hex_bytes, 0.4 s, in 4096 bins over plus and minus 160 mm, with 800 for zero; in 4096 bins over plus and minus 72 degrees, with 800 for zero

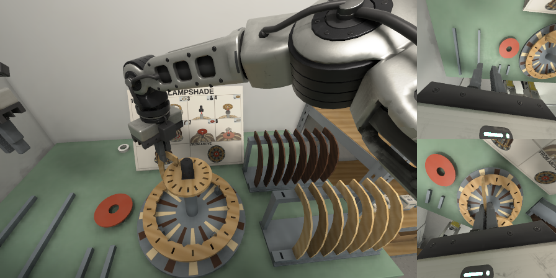R -114 313 324, 1 100 1, 64 -1 77, 4. L -406 234 271, 0 100 0, 100 0 -6, 18. Base. Head 2 38. Camera 505, 0 62 78, 100 0 0

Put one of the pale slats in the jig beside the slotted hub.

80B7FA8308097F97F2FFF800800800800800800D4E800800800800800
